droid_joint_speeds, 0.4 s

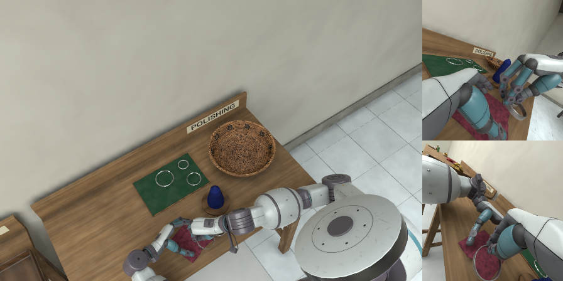R joints 55 29 -67 125 13 -66 42, 541 121 69, 20 16 -97, 75 61 26, 0, tips 20 48 154, 30 63 155, 5 62 154. L joints 28 21 -2 94 89 -86 -12, 569 139 30, -47 -70 -54, -78 61 -11, 104, tips 22 4 153, 30 -120 155, 6 -121 155. Torso joints 504. Base. Camera -5 421 1619, 46 -34 -82, -63 -78 -4

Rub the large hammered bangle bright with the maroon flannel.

[0.20, 0.16, -0.07, -0.12, 0.55, 0.47, -0.46, 1.00, 0.000, 0.000, 0.000, 0.000, 0.000, 0.000, 0.000, 0.000, 0.000, -0.01, -0.01, -0.01, -0.03, -0.01, 0.02, -0.04, 0.10, 0.000, 0.006, 0.000, 0.001, -0.004, 0.000, 0.000, -0.006, 0.000, 0.000, 0.000, 0.000, 0.000]
